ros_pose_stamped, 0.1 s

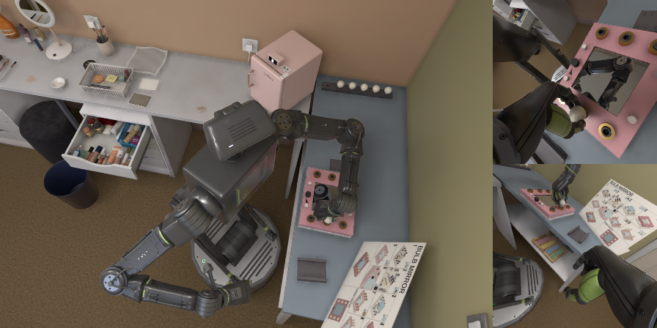R 237 -244 119, -18 20 -96, 65 76 3, 26, tips 15 18 124, 15 75 126, 6 43 74, -10 40 66, -21 39 59. L 351 195 85, 37 1 -93, 93 1 37, 28, tips 17 -24 124, 23 -66 125, 6 -67 125, -10 -42 56, -22 -41 51. Base. Camera 406 -414 1441, -31 38 -87, 78 62 0
right_pose: {position: {x: 0.2373, y: -0.2437, z: 0.1187}, orientation: {x: -0.343, y: -0.929, z: -0.063, w: 0.121}}
right_gripper: {position: 0.0264}
right_thumb: {thumb_x: 0.0148, thumb_y: 0.0179, thumb_z: 0.1243}
right_index: {index_x: 0.0150, index_y: 0.0754, index_z: 0.1257}
right_middle: {middle_x: 0.0064, middle_y: 0.0433, middle_z: 0.0740}
right_ring: {ring_x: -0.0099, ring_y: 0.0397, ring_z: 0.0657}
right_little: {little_x: -0.0210, little_y: 0.0392, little_z: 0.0594}
left_pose: {position: {x: 0.3512, y: 0.1952, z: 0.0851}, orientation: {x: 0.690, y: 0.699, z: 0.134, w: 0.130}}
left_gripper: {position: 0.0280}
left_thumb: {thumb_x: 0.0167, thumb_y: -0.0238, thumb_z: 0.1242}
left_index: {index_x: 0.0233, index_y: -0.0662, index_z: 0.1246}
left_middle: {middle_x: 0.0064, middle_y: -0.0674, middle_z: 0.1249}
left_ring: {ring_x: -0.0105, ring_y: -0.0424, ring_z: 0.0561}
left_little: {little_x: -0.0219, little_y: -0.0414, little_z: 0.0511}
base: {forward: 0.0000, left: 0.0000, turn_left: 0.000}

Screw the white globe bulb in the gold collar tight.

right_pose: {position: {x: 0.2372, y: -0.2438, z: 0.1187}, orientation: {x: -0.343, y: -0.929, z: -0.063, w: 0.121}}
right_gripper: {position: 0.0262}
right_thumb: {thumb_x: 0.0148, thumb_y: 0.0175, thumb_z: 0.1243}
right_index: {index_x: 0.0150, index_y: 0.0751, index_z: 0.1257}
right_middle: {middle_x: 0.0064, middle_y: 0.0434, middle_z: 0.0742}
right_ring: {ring_x: -0.0099, ring_y: 0.0398, ring_z: 0.0658}
right_little: {little_x: -0.0216, little_y: 0.0392, little_z: 0.0590}
left_pose: {position: {x: 0.3508, y: 0.1962, z: 0.0847}, orientation: {x: 0.841, y: 0.509, z: 0.098, w: 0.156}}
left_gripper: {position: 0.0134}
left_thumb: {thumb_x: 0.0160, thumb_y: -0.0428, thumb_z: 0.1191}
left_index: {index_x: 0.0224, index_y: -0.0600, index_z: 0.1233}
left_middle: {middle_x: 0.0059, middle_y: -0.0604, middle_z: 0.1224}
left_ring: {ring_x: -0.0107, ring_y: -0.0427, ring_z: 0.0557}
left_little: {little_x: -0.0213, little_y: -0.0406, little_z: 0.0514}
base: {forward: -0.0001, left: 0.0000, turn_left: 0.000}
